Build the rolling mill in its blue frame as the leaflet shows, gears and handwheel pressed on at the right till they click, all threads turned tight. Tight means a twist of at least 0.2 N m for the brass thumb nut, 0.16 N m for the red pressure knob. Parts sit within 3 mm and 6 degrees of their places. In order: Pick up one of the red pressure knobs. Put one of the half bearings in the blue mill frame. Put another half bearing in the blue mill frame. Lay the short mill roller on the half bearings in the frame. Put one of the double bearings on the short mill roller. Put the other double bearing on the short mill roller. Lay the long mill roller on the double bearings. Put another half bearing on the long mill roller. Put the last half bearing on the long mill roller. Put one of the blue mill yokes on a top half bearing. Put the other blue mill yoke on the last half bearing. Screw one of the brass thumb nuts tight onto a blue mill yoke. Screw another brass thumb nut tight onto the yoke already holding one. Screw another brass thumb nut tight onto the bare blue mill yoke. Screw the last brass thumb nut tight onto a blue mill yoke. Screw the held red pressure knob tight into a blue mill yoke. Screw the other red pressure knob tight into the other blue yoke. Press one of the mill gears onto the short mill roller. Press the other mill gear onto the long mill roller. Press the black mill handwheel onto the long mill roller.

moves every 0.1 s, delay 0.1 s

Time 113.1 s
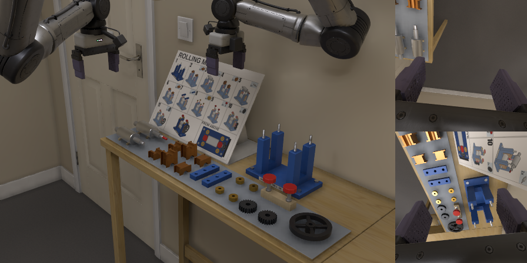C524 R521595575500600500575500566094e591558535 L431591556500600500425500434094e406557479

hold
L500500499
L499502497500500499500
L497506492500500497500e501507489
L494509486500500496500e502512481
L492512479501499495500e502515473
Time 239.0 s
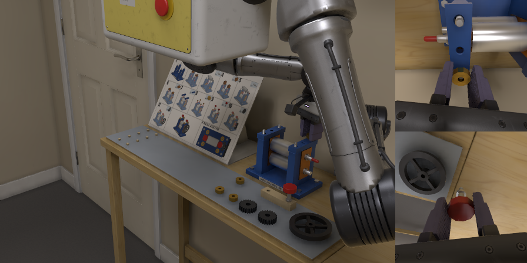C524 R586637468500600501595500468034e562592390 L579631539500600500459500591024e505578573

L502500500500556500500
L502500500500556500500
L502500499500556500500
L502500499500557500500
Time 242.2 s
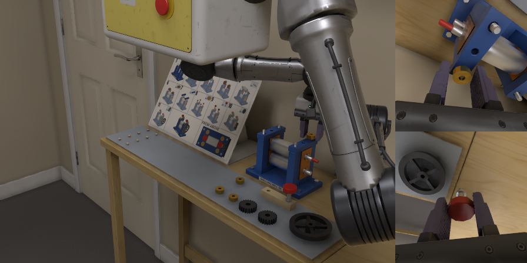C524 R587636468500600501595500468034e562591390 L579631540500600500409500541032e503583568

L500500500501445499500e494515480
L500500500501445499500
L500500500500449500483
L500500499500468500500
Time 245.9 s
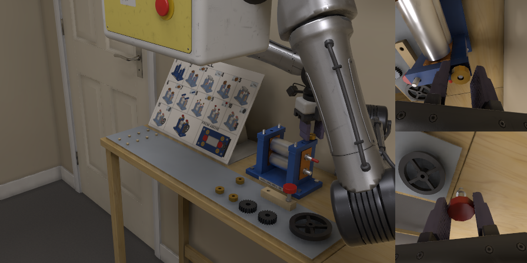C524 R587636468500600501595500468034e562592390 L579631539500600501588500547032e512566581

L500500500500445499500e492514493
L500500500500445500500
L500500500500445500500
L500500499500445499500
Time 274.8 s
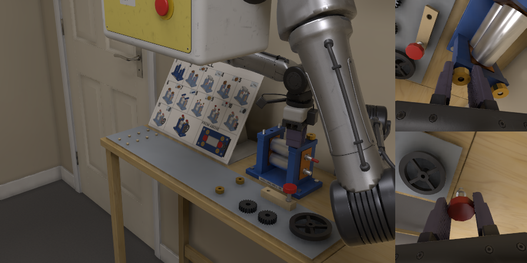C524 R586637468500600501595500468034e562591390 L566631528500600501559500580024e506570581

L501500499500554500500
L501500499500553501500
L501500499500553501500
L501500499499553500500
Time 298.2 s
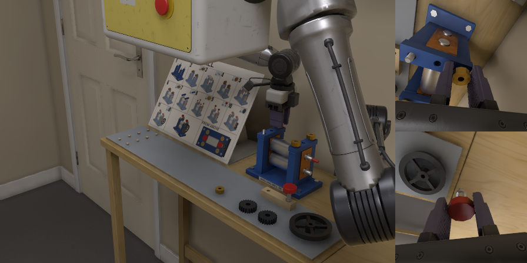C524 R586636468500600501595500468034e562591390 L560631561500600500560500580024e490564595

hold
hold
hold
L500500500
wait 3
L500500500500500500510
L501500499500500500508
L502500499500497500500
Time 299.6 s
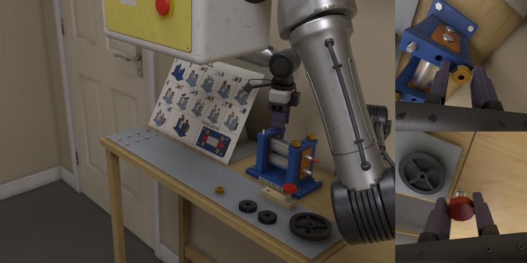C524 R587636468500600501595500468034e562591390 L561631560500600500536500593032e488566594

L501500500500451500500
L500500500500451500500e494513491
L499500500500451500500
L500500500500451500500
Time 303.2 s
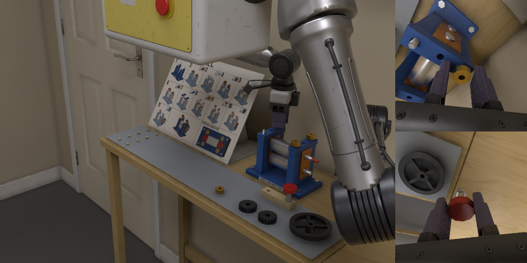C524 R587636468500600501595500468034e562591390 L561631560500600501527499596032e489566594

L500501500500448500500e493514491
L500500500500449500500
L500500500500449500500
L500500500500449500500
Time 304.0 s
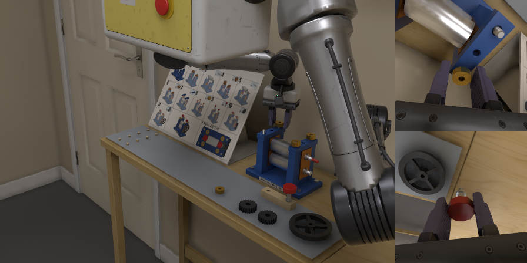C524 R586636468500600501595500468034e562591390 L561631560500600500406500533032e482580584

L500501499500449500500
L499501500500452500483
L500500500500470500500e498508490
L501499500501492500500
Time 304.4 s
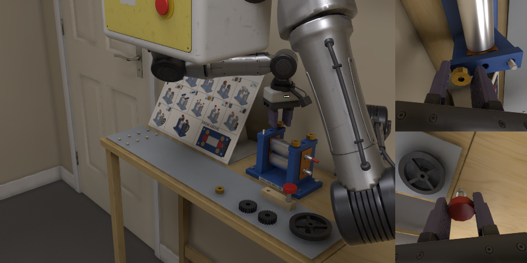C524 R586636468500600500595500468034e562591390 L561631560500600499408500462026e480587575

L500500501501520500500
L500500501500542500500
L501500501500552500500
L501500501500553500500e506482520
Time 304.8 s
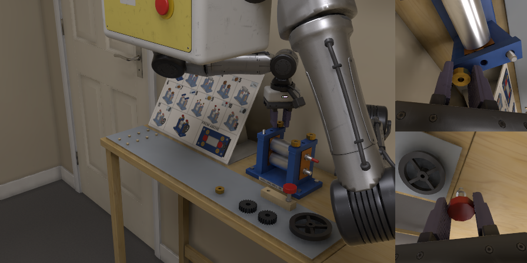C524 R586636468500600501595500468034e562591390 L560631560500600500400500509024e481583580

L501500501500554500500
L501500501500554500500
L502500501500554500500
L502500501500554500500
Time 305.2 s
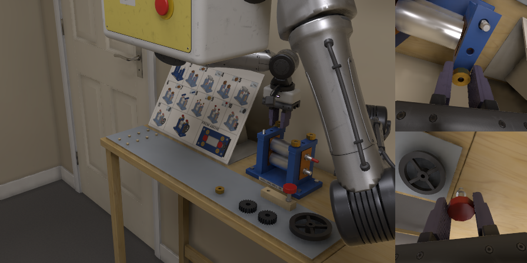C524 R586637468500600501595500468034e562591390 L560631560500600500436500577024e484576587

L502500500500553499500e508481514
L502500500500553499500
L502500500500554500500
L502500500500554500500
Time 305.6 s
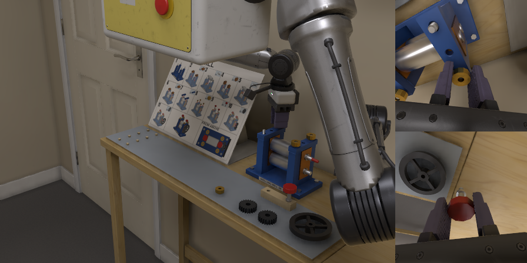C524 R586637468500600501595500468034e562591390 L560631561500600500507500600024e487569593

L502500499500554500500
L502500499500550500500
L502500499500533500500
hold
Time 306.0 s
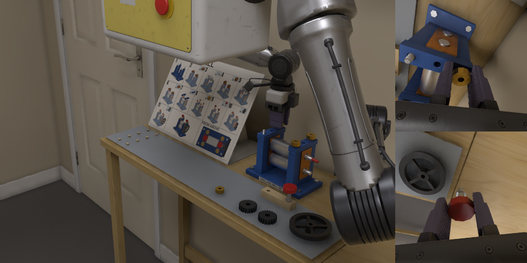C524 R586636468500600501595500468034e562591390 L560631561500600501567500574024e490564595

hold
hold
L501500500
hold
hold
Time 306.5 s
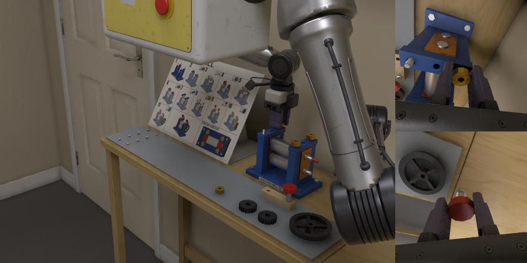C524 R586636468500600501595500468034e562591390 L560631561500600501568500573024e490563595

hold
L500500500
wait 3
L501500499500500500510
L502500499500497500508
L502500499499478499500
L502500499499457499500
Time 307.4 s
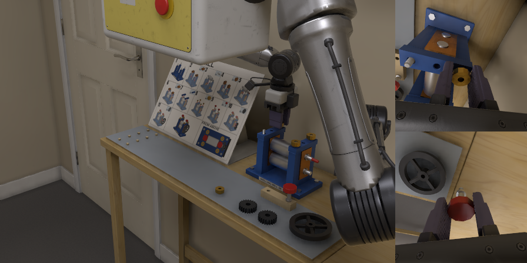C524 R586636468500600501595500468034e562591390 L560631561499600501565500576024e490564595

L502500499500446499500
L500500499500444500500
L499500500500444500500e493515490
L500500500500444500500
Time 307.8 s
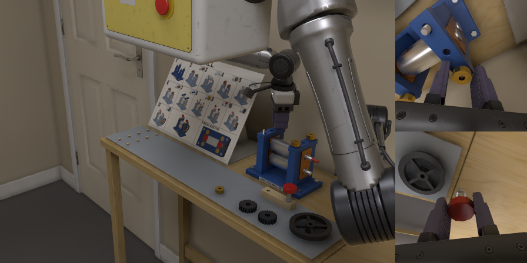C524 R586636468500600501595500468034e562591390 L561631560500600500482500598032e486572591

L500500500500444500500
L500501500500444500500
L500500500500444500500
L500500500500444500500e494516485
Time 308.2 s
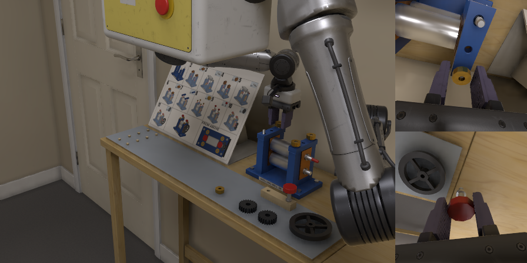C524 R587636468500600501595500468034e562591390 L561631561500600500416500554032e483579584

L500500500500444500500
L500500500500444500500
L500500499500445500500
L500501499501449500483e497514481
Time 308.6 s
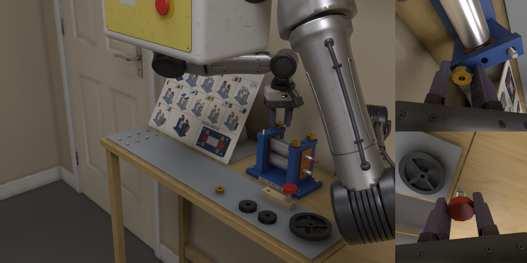C524 R587636468500600501595500468034e562591390 L561631561500600499401500485032e481585579

L500500500501467500500
L500500501500491500500
L500500500500519500500
L500500500500540500500
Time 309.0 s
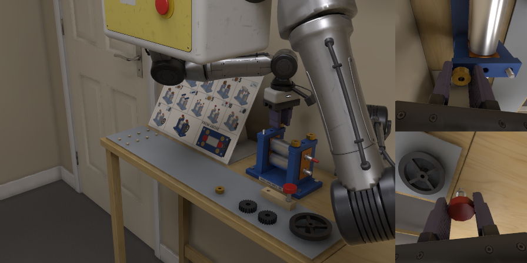C524 R586636468500600501595500468034e562591390 L560631560500600500412500452025e480588573

L501500500500550500500
L501500500500551500500e505483521
L501500500500552500500
L501500500500552500500
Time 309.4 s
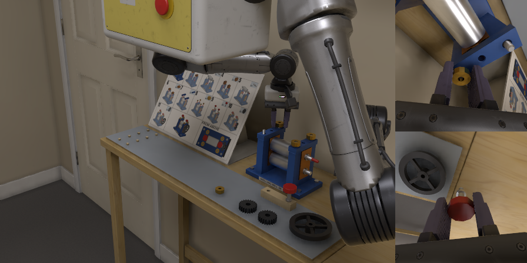C524 R586637468500600501595500468034e562591390 L560631560500600500405500530024e482581583

L501500500500552500500
L501500500500552500500
L501500500500552500500e508482514
L501500500500552500500
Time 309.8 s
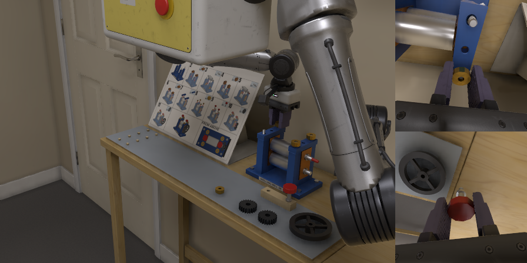C524 R586636468500600501595500468034e562591390 L560631560500600500451500587024e485574589

L502500500500552500500
L502500500500552500500
L502500500500552500500
L502500500500552500500
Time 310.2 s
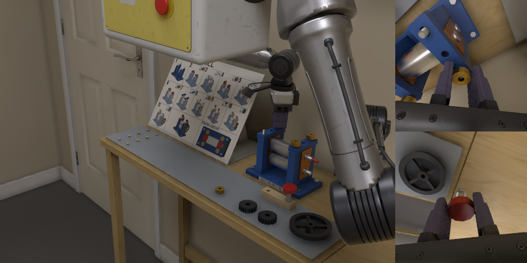C524 R586637468500600501595500468034e562591390 L560631561500600500525500597024e488568593

L502500499499552500500e509483509
L501500499499548500500
L501500499500531500500
hold
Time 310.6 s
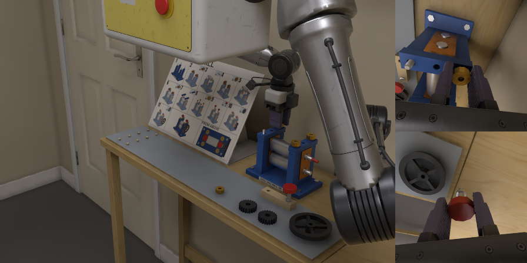C524 R586636468500600501595500468034e562591390 L560631561500600500576500565024e490563595

hold
hold
L501500499499500499510
L501500499499497499508
L501500499500479500500
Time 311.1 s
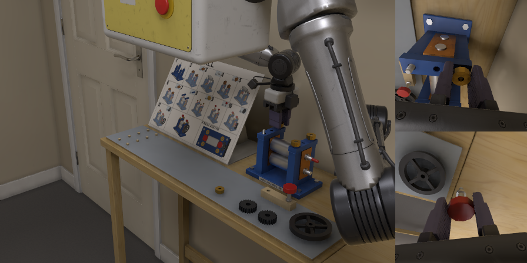C524 R586636468500600501595500468034e562591390 L560631561500600500578500562024e490562596

L501500499500460500500
L501500499500450500500
L500501500500448500500e493513493
L500501501500448500500
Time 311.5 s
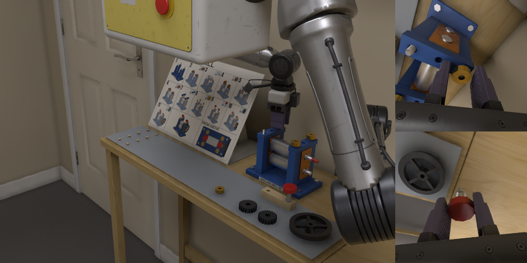C524 R586636468500600501595500468034e562591390 L561631560500600500532500595032e488568593

L500500501500448500500
L499500500500448500500
L500500499501448500500
L500500500501449500500
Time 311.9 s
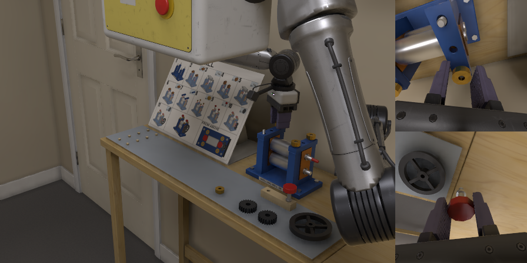C524 R586636468500600501595500468034e562591390 L561631561500600500457500590032e485575588

L500500500500449500500e494514488
L500500500500448500500
L500500500500448500500
L500501499500449500500
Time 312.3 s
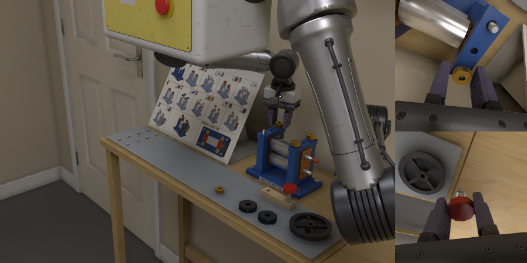C524 R587636468500600501595500468034e562591390 L561631561500600500407500536032e482581582

L500501500500449500500e495515483
L500500501501448500500
L500500500501452500483
L500500499500470500500
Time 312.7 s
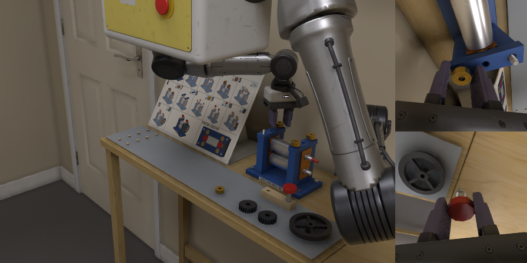C524 R587636468500600501595500468034e562591390 L561631561500600500407500462032e480588574

L500500500500492500500
L500500501500519499500e501492511
L500500500500541500500
L500500501500550500500
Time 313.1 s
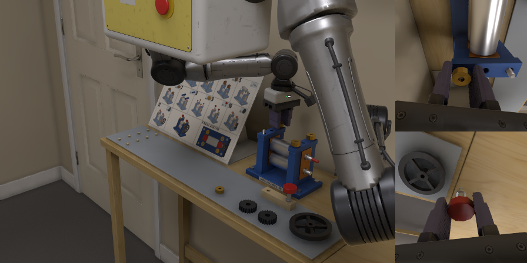C524 R587636468500600501595500468034e562591390 L561631560500600500410500457025e480588575

L501500501500552500500
L501500501500553500500
L501500501500553500500e507482519
L501500501500553500500
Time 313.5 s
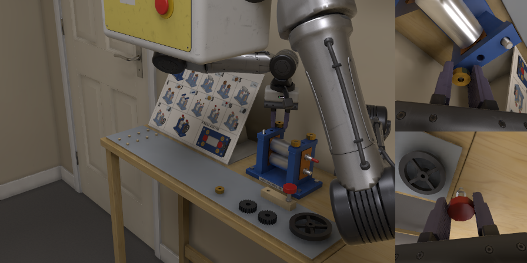C524 R586637468500600501595500468034e562591390 L560631560500600500408500538024e483579584

L501500501500553500500
L502500501500552500500
L502500500500553500500
L502500500500553500500e509482513
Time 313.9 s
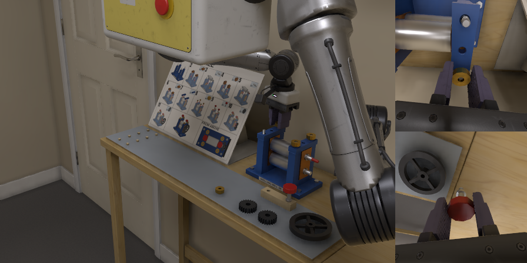C524 R586636468500600501595500468034e562591390 L560631560500600500451500587024e485574589

L502500500500553499500
L502500500500553499500
L502500500500553500500
L502500499500553500500
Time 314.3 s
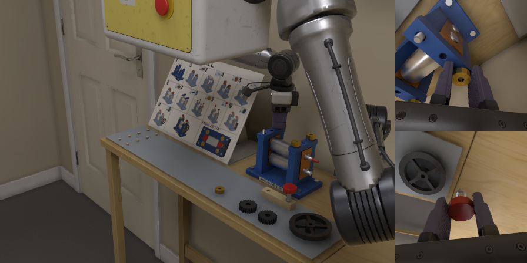C524 R586637468500600501595500468034e562591390 L560631561500600500525500597024e488568593

L502500499500549500500
L502500499500532500500
hold
hold
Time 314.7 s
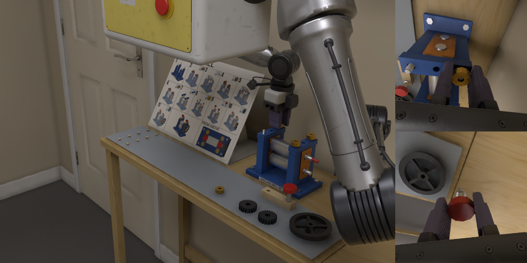C524 R586636468500600501595500468034e562591390 L560631561499600501578500562024e490563596

hold
L502500499499501499510
L502500499499497499508
L502500499500479500500e499503498
L501500499500460500500
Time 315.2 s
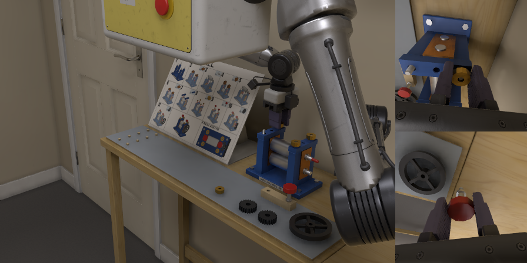C524 R586636468500600501595500468034e562591390 L560631561500600500578500562026e490563596

L500500499500450500500
L499500500500448500500
L500500500500448500500
L500500500500448500500
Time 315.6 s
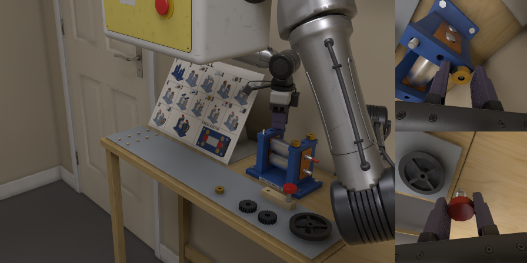C524 R586636468500600501595500468034e562591390 L561631560500600500524500597032e488568593

L500500500500448500500e494513491
L500500500500448500500
L501500500501448500500
L500501499500448500500
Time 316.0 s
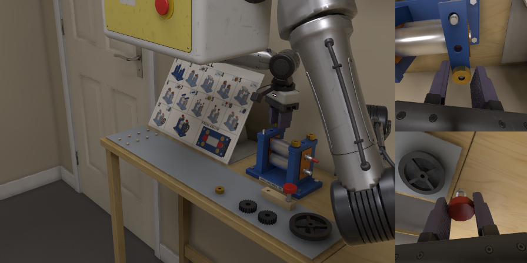C524 R587636468500600501595500468034e562591390 L561631561500600500442500581032e484576587

L500500499500448500500
L500500500501448500500e494515486
L500500500501448500500
L500500500500448500500
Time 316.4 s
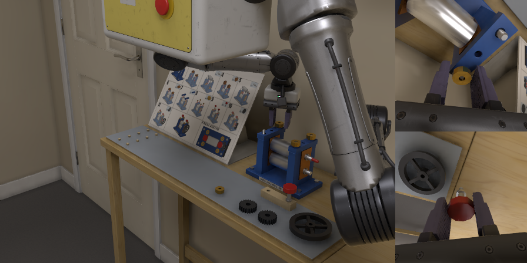C524 R586636468500600501595500468034e562591390 L561631560500600500404500527032e482581582

L500500500500448500500
L500500500500452500483e496513482
L500501500500469500500
L500501500501492500500
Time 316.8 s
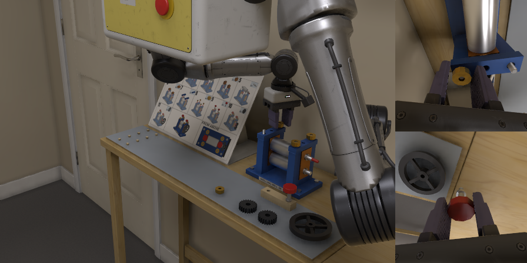C524 R587636468500600501595500468034e562591390 L561631560500600499411499455032e480588575

L500500500501520499500
L501500500500541499500
L501500500500550500500
L501500500500552500500e506482521
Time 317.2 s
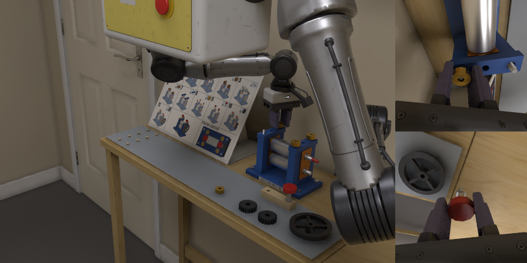C524 R586636468500600501595500468034e562591390 L560631560500600500404500473024e480586577

L501500500500553500500
L501500500500553500500
L501500500500552500500
L501500500500553500500
